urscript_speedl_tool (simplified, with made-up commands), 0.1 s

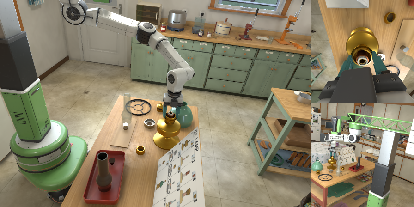R 142 650 862, 0 100 -1, -100 0 -7, 58. Base. Camera 840, 5 56 83, 100 -9 0

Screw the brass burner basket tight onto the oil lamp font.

speedl(in_tool([0.000, -0.001, 0.000, -0.05, 0.03, 1.97]), a=5)
rq_move(126)
set_base([0.000, 0.000, 0.00])
